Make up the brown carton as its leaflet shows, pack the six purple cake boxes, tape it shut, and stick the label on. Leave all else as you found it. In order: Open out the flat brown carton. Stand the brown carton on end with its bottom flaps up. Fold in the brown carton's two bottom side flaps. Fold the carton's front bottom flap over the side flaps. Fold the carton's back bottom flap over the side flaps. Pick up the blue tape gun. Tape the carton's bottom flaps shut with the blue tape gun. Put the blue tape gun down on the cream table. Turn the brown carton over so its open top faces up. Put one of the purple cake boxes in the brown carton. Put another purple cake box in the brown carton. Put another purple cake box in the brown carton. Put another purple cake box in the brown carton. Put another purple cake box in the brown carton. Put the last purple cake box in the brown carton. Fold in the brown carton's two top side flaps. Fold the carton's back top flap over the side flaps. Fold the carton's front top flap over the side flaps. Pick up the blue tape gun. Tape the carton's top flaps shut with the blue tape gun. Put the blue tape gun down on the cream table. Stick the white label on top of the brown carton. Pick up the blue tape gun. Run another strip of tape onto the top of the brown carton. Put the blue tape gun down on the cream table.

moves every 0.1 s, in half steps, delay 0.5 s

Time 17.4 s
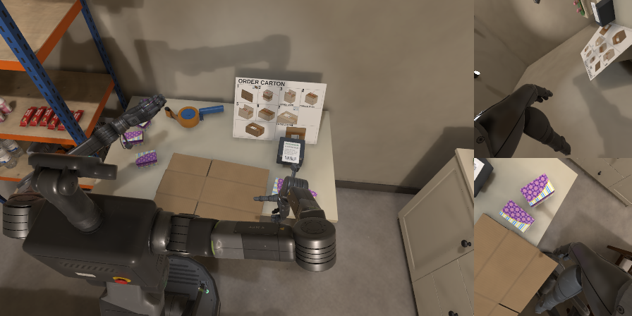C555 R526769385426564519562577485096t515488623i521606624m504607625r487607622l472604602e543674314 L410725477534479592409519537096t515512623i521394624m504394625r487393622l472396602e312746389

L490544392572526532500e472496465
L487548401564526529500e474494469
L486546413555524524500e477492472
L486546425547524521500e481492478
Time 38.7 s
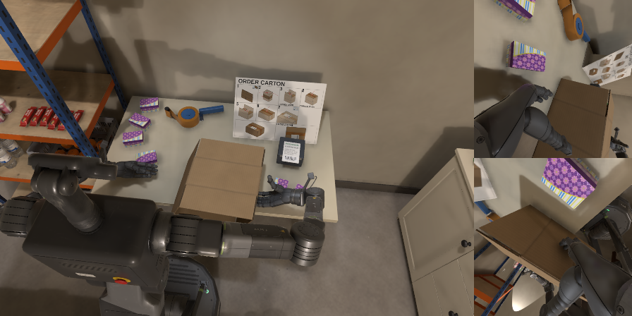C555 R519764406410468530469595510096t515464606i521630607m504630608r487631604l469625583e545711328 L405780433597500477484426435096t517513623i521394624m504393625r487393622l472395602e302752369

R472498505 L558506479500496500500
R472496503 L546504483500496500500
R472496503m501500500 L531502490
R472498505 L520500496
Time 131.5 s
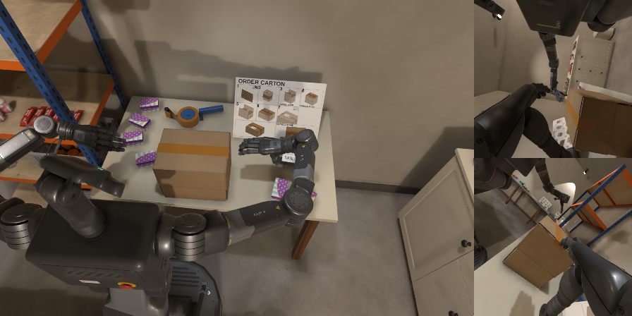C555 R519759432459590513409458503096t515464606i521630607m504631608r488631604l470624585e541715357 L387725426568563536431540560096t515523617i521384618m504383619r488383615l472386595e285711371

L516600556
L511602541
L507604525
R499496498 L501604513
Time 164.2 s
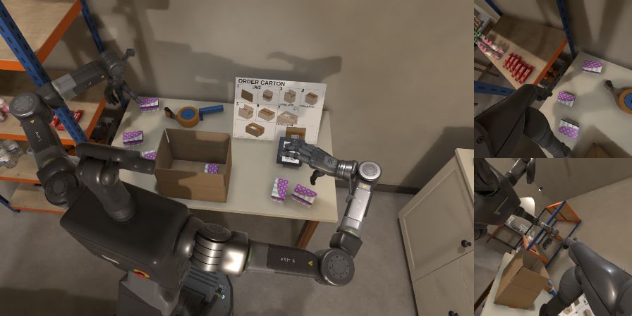C555 R547717393434571526434429526096t515464606i521630607m504631608r488631605l470624585e561712312 L383731488533594490585466459096t515517621i521393624m504390623r487389619l472392599e332685428

L500606498504466516500
L502606498505466515500
L501600496505468513500
L501570496502478510500
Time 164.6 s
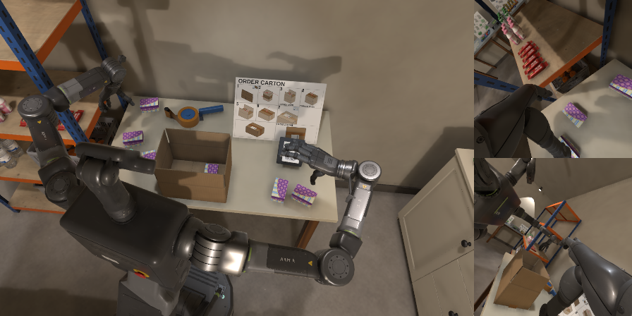C555 R547717393434571526434429526096t515464606i521630607m504631608r488631605l470624585e561712312 L370749495524597500597476491096t515516621i521393624m504390623r487389619l472392599e335690431

L500530498501490504500
hold
hold
hold
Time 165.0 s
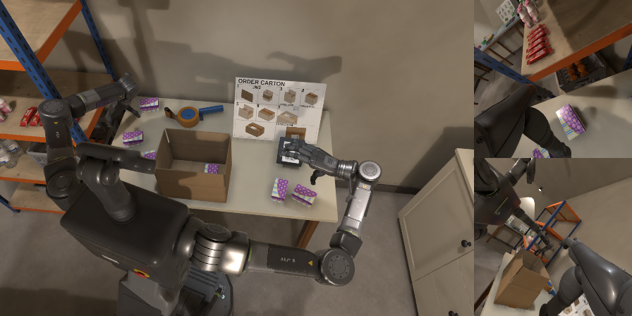C555 R548717393434571526434429526096t515464606i521630607m504631608r488631605l470624585e561712312 L369774496511599508598488518096t515516621i521393624m504390623r487389619l472392599e346703436

hold
E506500
E525500
E551500
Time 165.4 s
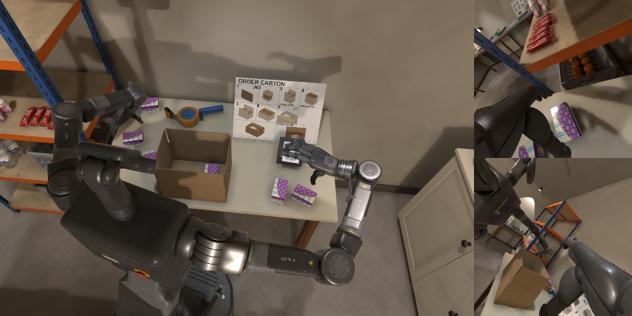C555 R548717393434571526434429526096t515464606i521630607m504631608r488631605l470624585e561712312 L369781496507599509596491525096t515516621i521393624m504390623r487389619l472392599e348705437

E570500
E568500
L498498498 E546500
hold
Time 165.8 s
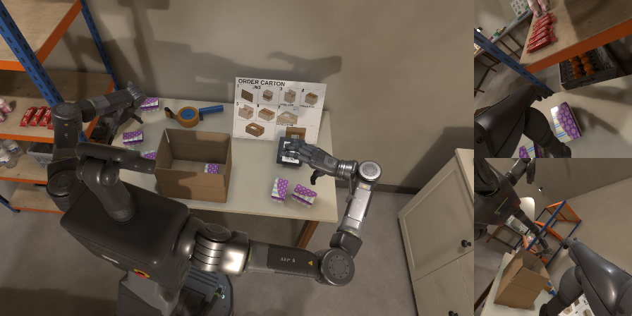C555 R548717393434571526434429526096t515464606i521630607m504631608r488631605l470624585e561712312 L369781496507599509596491525096t515516621i521393624m504390623r487389619l472392599e348705437

hold
hold
hold
hold
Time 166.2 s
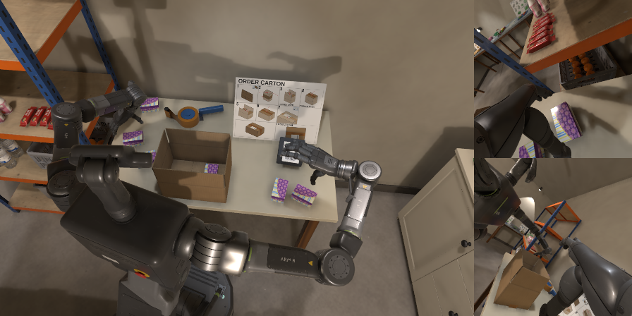C555 R548717393434571526434429526096t515464606i521630607m504631608r488631605l470624585e561712312 L369781496507599509596491525096t515516621i521393624m504390623r487389619l472392599e348705437

hold
L500532498500506500500t500502499i500494497m500497499r500497499l500498499
L502564496500512500500t500504498i500491495m500496498r500496498l500497498
L502572496500510500500e518526502
L500558498i500493496l500498499
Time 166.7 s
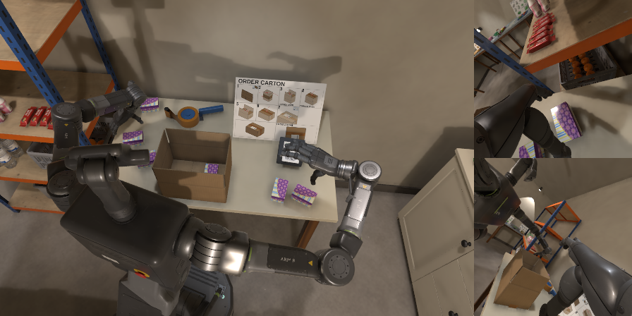C555 R548717393434571526434429526096t515464606i521630607m504631608r488631605l470624585e561712312 L369781496507599509596491525096t515516621i521393624m504390623r487389619l472392599e348705437

L498550500
L498548498
L498530498
hold
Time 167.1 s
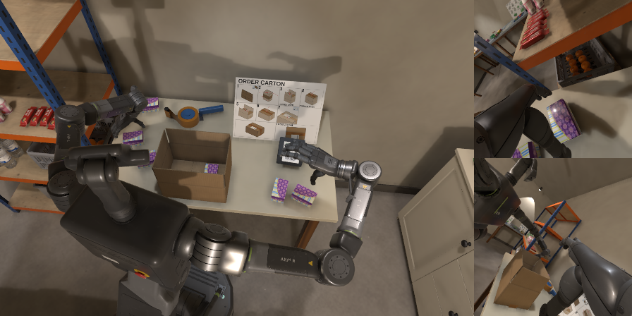C555 R548717393434571526434429526096t515464606i521630607m504631608r488631605l470624585e561712312 L370791496508599508598491520096t515520619i521389622m504386621r487386618l472389597e351709438

hold
hold
hold
Lt500496502i500506503m500503502r500503502l501508506
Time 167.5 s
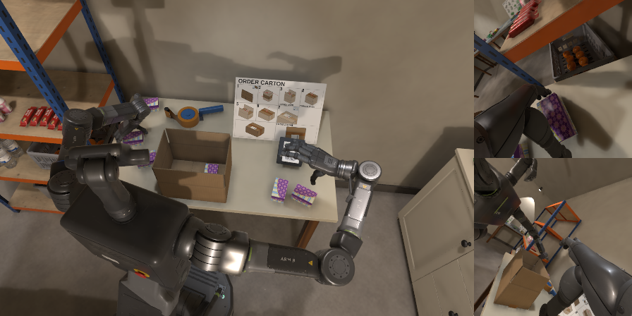C555 R548717393434571526434429526096t515464606i521630607m504631608r488631605l470624585e561712312 L370801496508599508598491519096t515520619i521388621m504386621r487385617l471388597e354714438

Lt500490505i500511504m500509504r500509504l501510506
Lt500487505i500507503m500512504r500513504l500508505
Lt500492503m500507502r500509502
Li500502501m500498499l500501501
Lt500486502i500511503m500498499
Lt501475503i500517504m500503500
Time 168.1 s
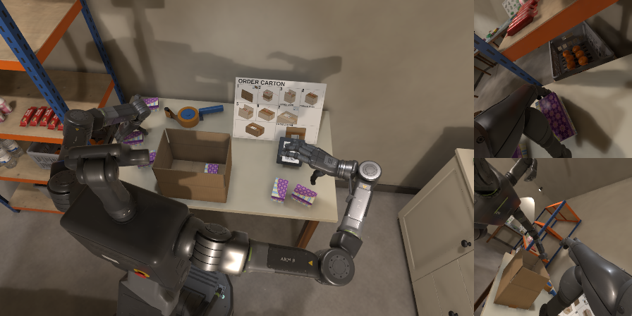C555 R548717393434571526434429526096t515464606i521630607m504631608r488631605l470624585e561712312 L370801496508599508598491519096t515519620i521392623m504388622r487387618l472393600e354714438

L498500500500502500500t501474502
Lt501471505i499520502m500511502r500503500l500502501
Lt501476504i499519501m500507501r500508500l500507503
Lt501481504i499516501m500504501l500506503
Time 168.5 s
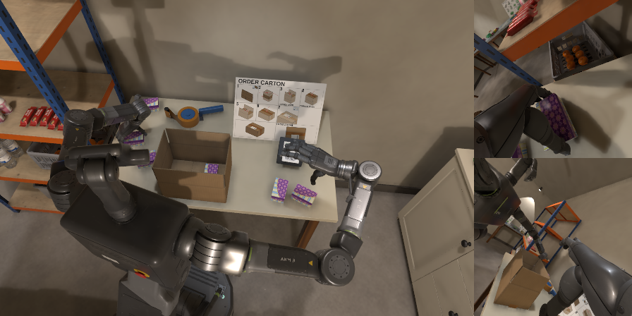C555 R548717393434571526434429526096t515464606i521630607m504631608r488631605l470624585e561712312 L370800496508599509598491519096t515512623i521398625m504394624r487398621l472398604e354714438

L496502498t502481504i499511501m500502501r500503501
Lt501485503i500509501m500501500
L496498498t501488503i500506501m499500500
L496484498t501485504i500508501m500501500r501501500
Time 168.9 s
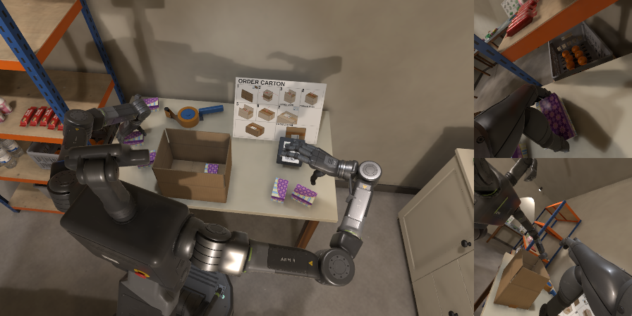C555 R548717393434571526434429526096t515464606i521630607m504631608r488631605l470624585e561712312 L370800496508599509598490519093t514509624i521401626m504401625r487400621l472400605e354714438

L498464500t500475504i499514501m500504500r501502500
L500432500t500470504i499517501m500506500
L498406500500502500500t499476504i500515502m500505500
L498388500498514496500t499481503i500514502r500504501
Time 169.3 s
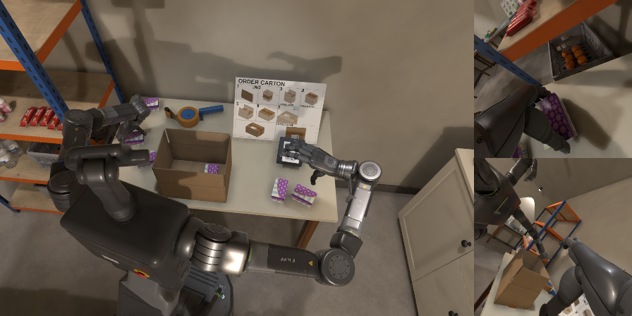C555 R548717393434571526434429526096t515464606i521630607m504631608r488631605l470624585e561712312 L370800495509599508598490518094t515510624i521402625m504401626r487401622l472405607e353713438

L496380500495528491500t499485503i500512502m500504501
L496378500495536489500t499487503i500511502r500503501
L496378500495538489500t499488502m500502500r500502500
L500378498495540489500t499487503r500501500
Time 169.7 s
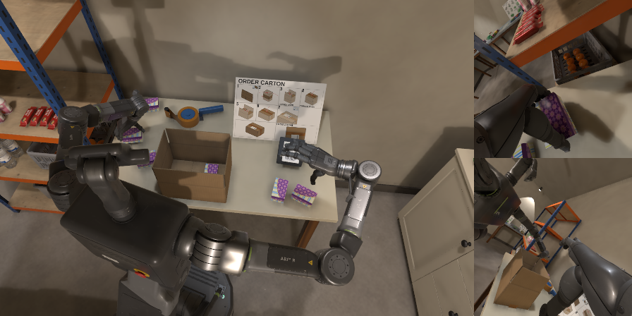C555 R548717394434571526434429526096t515464606i521630607m504631608r488631605l470624585e561712312 L370791496508599508598491518092t516508624i521401625m504400625r488400621l472405607e351710438

L507378495493542489500t499486503
L522382486493546489500t500486503r500502500
L537390478495548489500
L558412462497550490500t500488503i499510501
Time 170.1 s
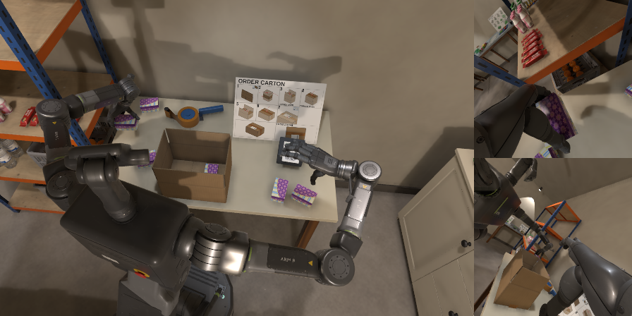C555 R548717393434571526434429526096t515464606i521630607m504631608r488631605l470624585e561712312 L370766496515599504599485498094t515510624i521402625m504400626r487401622l472405607e341698434

L578434450499552490500i499509501e497474494
L591460441499548492500t500489503e508476501
L599480436501544494500t501486503i500510501r500503501
L601492434500542496500t500487503
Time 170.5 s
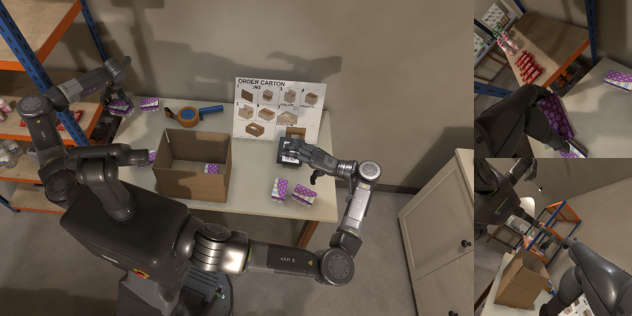C555 R547717393434571526434429526096t515464606i521630607m504631608r488631605l470624585e561712312 L374738493523597492590476464094t514510624i521402625m504400625r487400621l472405607e333687429

L603496434500542496500t500488503i500509502r500502501
L601498434502540496500t500489503r500501500
L602500432504540496500t500490502i500508501m500501500
L601498434506540499500t500486503i499511501m500502500
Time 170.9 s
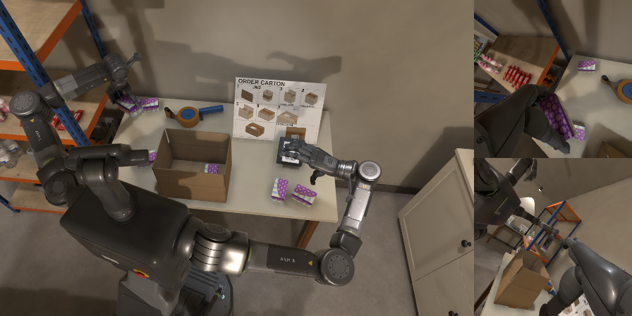C555 R547717393434571526434429526096t515464606i521630607m504631608r488631605l470624585e561713312 L393729481523596484571472436094t515510624i521402625m504400625r487401621l472405607e333682429

L599498434508540501500i499510501e562480523
L599498434508540501500t500487504
L597498434508538499500t500489503i500509501
L597500434508538499500
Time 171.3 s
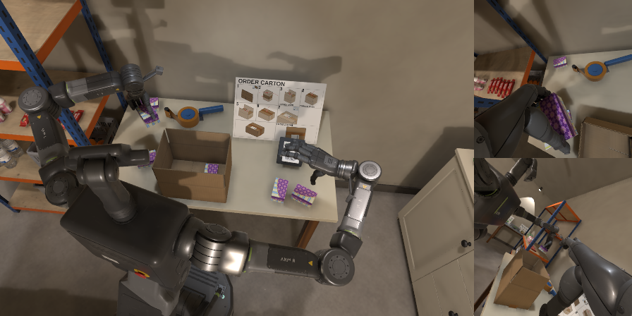C555 R548717393434571526434429526096t515464606i521630607m504631608r488631605l470624585e561712312 L412729469520596479551472419095t515511623i521402625m504400625r487400622l472405607e339681432

L591506437510538501500m500501501
L576526448510540501500
L557544460510538501500t500483504i500512502m500503501r500503501
L526534479506524501500t500480504i499513502m500504500
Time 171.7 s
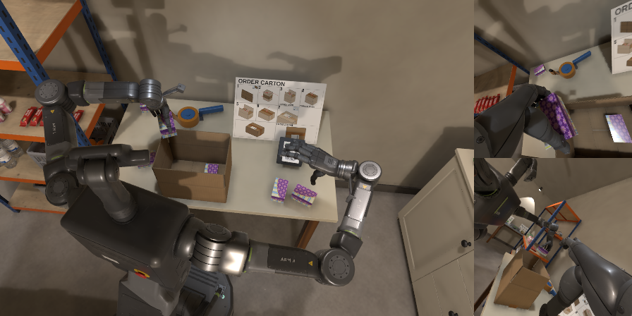C555 R548717393434571526434429526096t515464606i521630607m504631608r488631605l470624585e561713312 L436729453513597480522478405094t515510624i521402625m504400625r487400622l472405607e356678438

L505512492t500484504i499512502m500503500
Lt500485503r500502500
Lt500486503
L498502500
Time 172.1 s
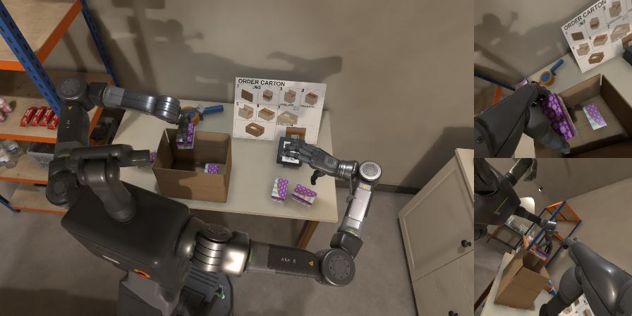C555 R548717393434571526434429526096t515464606i521630607m504631608r488631605l470624585e561713312 L453735442506599485495485401094t515510624i521402625m504400626r487401622l472405607e370679441

L500528500
L500560498t500487503i500510501m500502500
L498584498t500488503
L498596500
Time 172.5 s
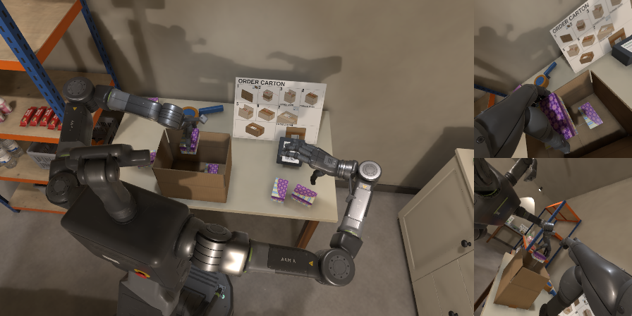C555 R548717393434571526434429526096t515464606i521630607m504631608r488631605l470624585e561713312 L454736441506599485491486401093t515510624i520402625m504400626r487401622l472405607e371680441

L496598500t499486503i500511501
L496600498
L498600498t500487503i500510501e516552502
L498598498t500486503e518548500
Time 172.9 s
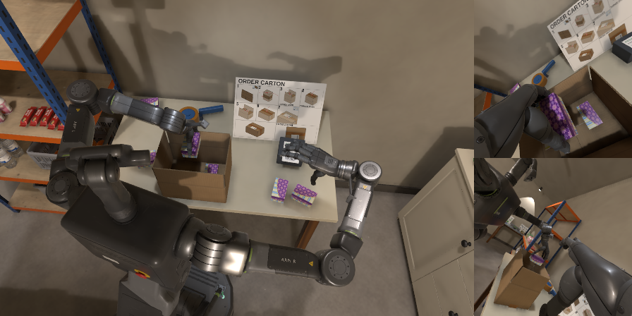C555 R548717393434571526434429526096t515464606i521630607m504631608r488631605l470624585e561713312 L454748441506599485491486401094t515510624i521403625m504401626r487401622l472405607e372686442

L498598500t500484503i499511501e516552498
L496598500t500474504i499517502m500505500r501504501e513558495
L496586500t500475504
L496572498t500483503i500514502m501503500r501503501
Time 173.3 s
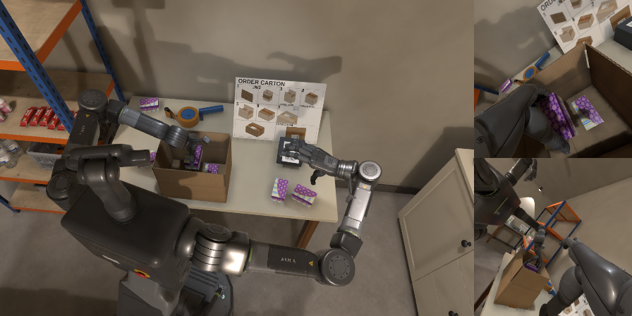C555 R548717393434571526434429526096t515464606i521630607m504631608r488631605l470624585e561713312 L454767441506599485491486401094t514510624i521403625m504401626r487401622l472405607e374695443

L496552498t500487503i500512502r500502500
L496536500t500489502i500510501m500502500r500501500
L498516500t501490502i499509501m500501500
Lt501488503i499510501
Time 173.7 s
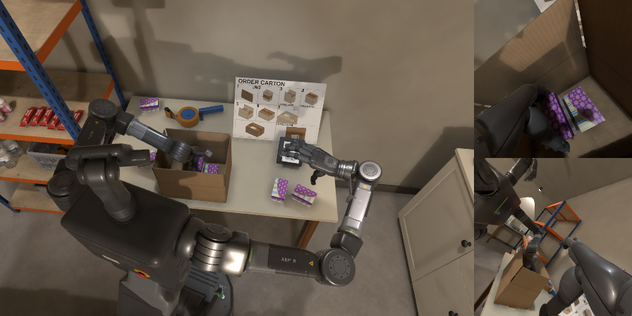C555 R548717393434571526434429526096t515464606i521630607m504631608r488631605l470624585e561712312 L454790441506599485491486401092t514509624i520402625m504401626r487401622l472405607e378709442

Lt501485503i499511501m500502500r500502500
hold
Lt500483504i500512502
hold
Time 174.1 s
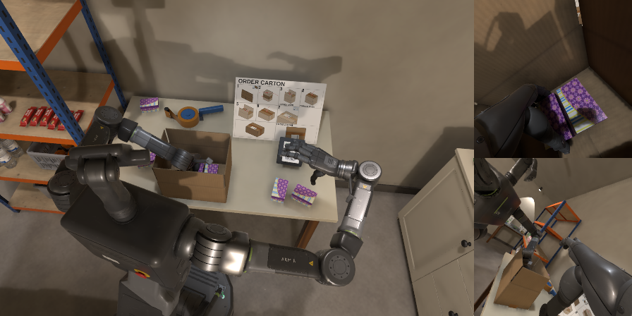C555 R548717393434571526434429526096t515464606i521630607m504631608r488631605l470624585e561712312 L454799441506599485491486401093t514510624i521403625m505401626r487401622l472405607e379714441

Lt500488503i500510502
Lt500489502i500510501m500501500
Lt500488503
hold
Lt500482504i499513502m500503501r500503501
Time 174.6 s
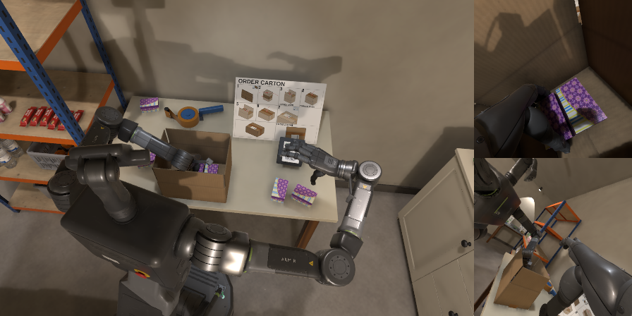C555 R548717393434571526434429526096t515464606i521630607m504631608r488631605l470624585e561712312 L454798441506599485491486401094t515510624i521402625m504401626r487401622l472405607e379714441

Lt500475504i499516502m500505501r500504501
Lt500488503i500508501m500503500r500502500
Lt500501500i501500500m500500499r500500499
Lt500502500i500499500m500499500r500499500l500499500
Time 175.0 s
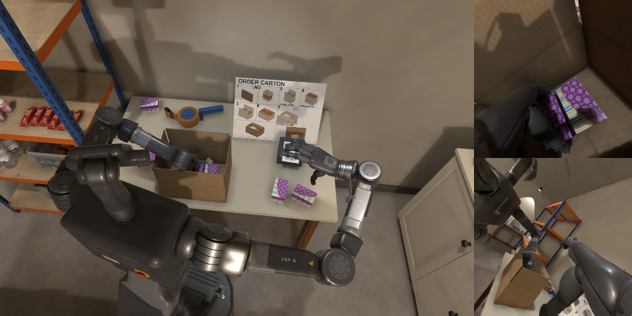C555 R548717393434571526434429526096t515464606i521630607m504631608r488631605l470624585e561712312 L454798441506599485491486401094t515511624i521403625m504400626r487401622l472405607e379714441

Lt500502499i500499500m500498500r500498500l500498499
Lt500502499i500498500m500497500r500497500l500497499
Lt500503499i500498500m500496500r500497500l500496498
Lt500507497i500489497m500491498r500490498l500494497
Lt500504498i500491497l500493496
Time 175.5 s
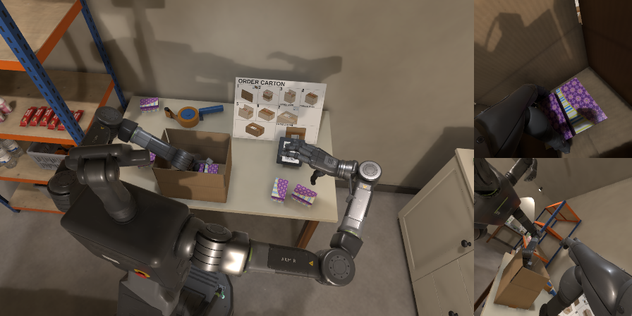C555 R548717393434571526434429526096t515464606i521630607m504631608r488631605l470624585e561712312 L454798441506599485491486401094t515511623i521402625m504401626r487401621l472405607e379714441

Lt500501499l500493496
Ll500493496
L498484498
L498460498
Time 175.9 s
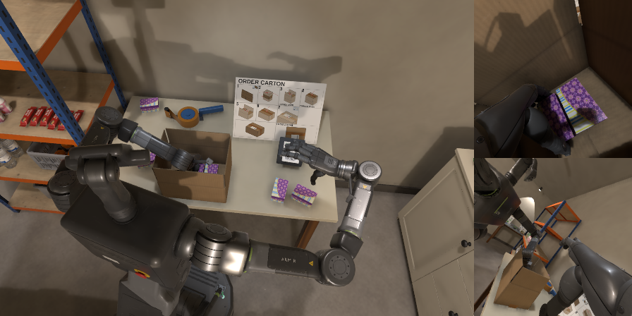C555 R548717393434571526434429526096t515464606i521630607m504631608r488631605l470624585e561712312 L454798441506599485491486401096t515514622i521398625m504396626r487397621l472402606e379714441

L498434500
L496418500
L498402500
L498386500
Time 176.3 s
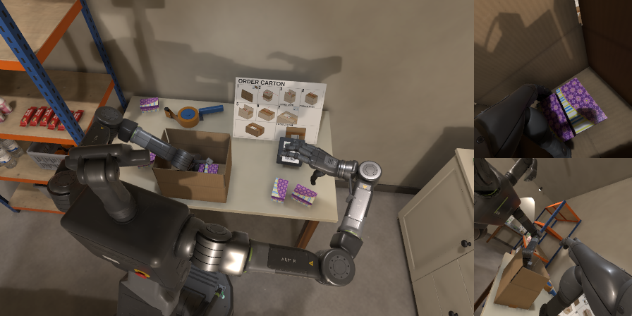C555 R548717393434571526434429526096t515464606i521630607m504631608r488631605l470624585e561712312 L454798441506599485491486401096t515516621i521390622m504390624r487389620l472393601e379713441

L498376498
L498374498
L498376500
L498374500
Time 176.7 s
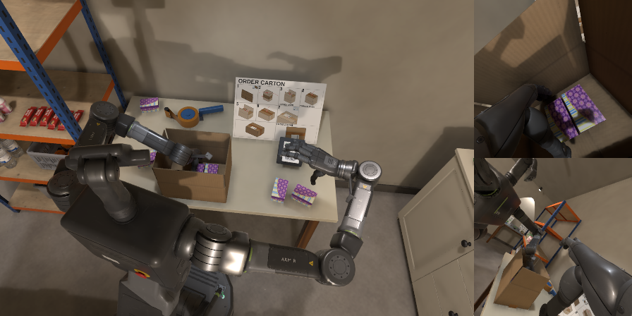C555 R548717393434571526434429526096t515464606i521630607m504631608r488631605l470624585e561712312 L454784441506599486491486401096t515516621i521390622m504390624r487389620l472392600e376704443

L490376503496488500500
L477384508486468497500
L450408519480450496500
L414444531478440498500e437474485
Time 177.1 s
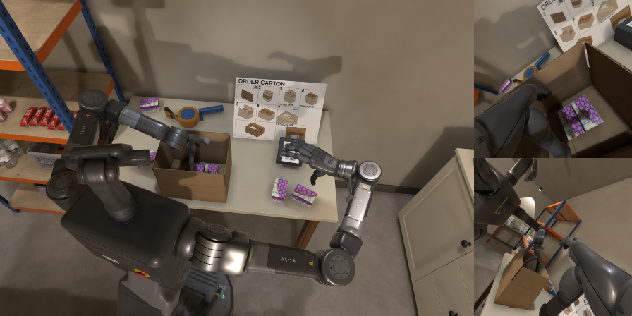C555 R548717393434571526434429526096t515464606i521630607m504631608r488631605l470624585e561712312 L454762441506599486491486401096t515516621i521390622m504390624r487389620l472392600e374693443

L389476541478436498500
L379492546478436498500
L379500544482438500500
L379502544483436504500
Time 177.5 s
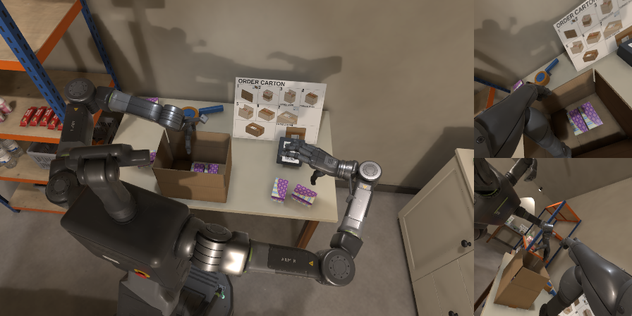C555 R548717393434571526434429526096t515464606i521630607m504631608r488631605l470624585e561712312 L453736442509598483501482402096t515516621i521390622m504390624r487389620l472392600e370680441

L381502540487438509500e438504473
L383502540489438511500e445490470
L391516539493436513500e459484474
L402544534494432517500e474492483
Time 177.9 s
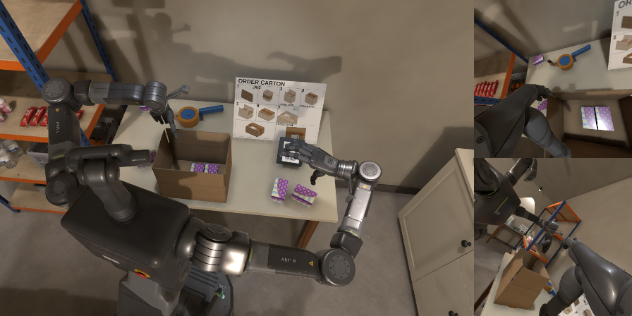C555 R548717393434571526434429526096t515464606i521630607m504631608r488631605l470624585e561712312 L433728449521594474542467416096t515516621i521390622m504390624r487389620l472392600e354678437

L423570524496436518500e490512497
L450590517498444518500e509526511
L471602509498452518500
L488602503500460516500
